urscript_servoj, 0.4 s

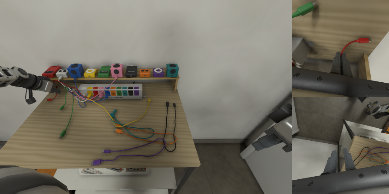R joints 84 54 -78 122 88 -88 16, 392 -167 194, 11 14 -98, -78 63 0, 19. L joints 81 83 -119 52 143 -32 -47, 405 710 51, 55 12 -82, -20 98 1, 3. Torso joints 463. Base. Head 25 42. Camera 116 35 503, 67 31 -67, 42 -91 0
servoj([1.4655, 0.9418, -1.3669, 2.1214, 1.5313, -1.5328, 0.2782]) # right
rq_move(211) # right
servoj([1.4101, 1.4537, -2.0737, 0.9080, 2.4928, -0.5502, -0.8133]) # left
rq_move(249) # left
set_torso([0.463])
set_base([0.000, 0.000, 0.0000])
set_head([0.4350, 0.7344])

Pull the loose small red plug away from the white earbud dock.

servoj([1.4266, 1.5435, -2.0713, 1.0426, 2.3976, -0.5098, -0.7630]) # left
rq_move(255) # left
set_base([0.000, 0.000, 0.0003])
